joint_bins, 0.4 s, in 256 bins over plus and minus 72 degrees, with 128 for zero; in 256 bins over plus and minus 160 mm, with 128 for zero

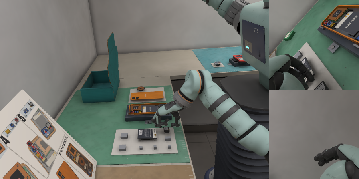R joints 124 76 -68 131 -139 77 -64, 466 -45 448, 40 75 -52, 91 -37 17, 81, tips 13 -10 103, 18 89 104, 3 90 105. L joints 25 35 -17 128 58 -116 77, 464 204 22, 0 -1 -100, -100 1 0, 17, tips 14 -19 90, 14 -60 92, 5 -37 62. Torso joints 194. Camera 514 847 480, 7 -90 -42, -100 -4 -8

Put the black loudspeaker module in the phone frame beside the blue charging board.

128 128 128 128 128 128 128 255 128 128 128 128 128 128 128 128 128 127 128 127 126 124 132 126 53 128 128 128 128 128 128 128 128 128 128
